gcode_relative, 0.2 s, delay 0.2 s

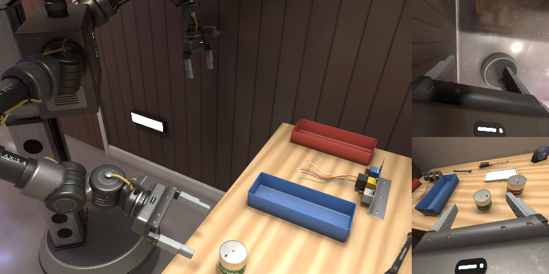R 343 -691 913, 83 -45 -34, -48 -88 0, 110. L 509 6 975, 10 -14 -98, -79 -62 0, 110. Camera 259 -1140 1448, 19 81 -55, 97 -23 0

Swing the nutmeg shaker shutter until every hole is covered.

M2
